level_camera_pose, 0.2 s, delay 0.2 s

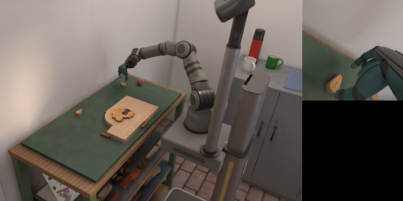R -114 868 1631, 0 100 0, -63 0 78, 34, tips 13 8 104, 12 72 105, 5 37 62. Base. Camera 948, 4 53 85, 100 -7 0
R471717658500600500437500578034t500500500i500500500m500500500 B500500500

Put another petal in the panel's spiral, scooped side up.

R472725658500600500437500578031t500503500i500497500m500500499
